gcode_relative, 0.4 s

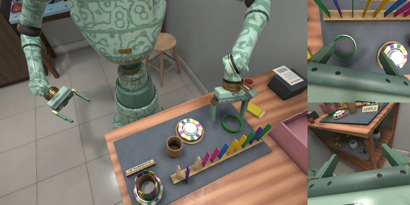R 324 -241 847, 50 80 -33, 83 -55 -6, 110. L 477 380 902, 41 0 -91, 3 -100 1, 110. Base. Camera 803 70 1495, -59 4 -81, 12 99 -4

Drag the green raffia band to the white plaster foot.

T2 G91 G1 X-0.7 Y5.8 Z-51.3 A0.1 B0.1 C0.4 S30.0
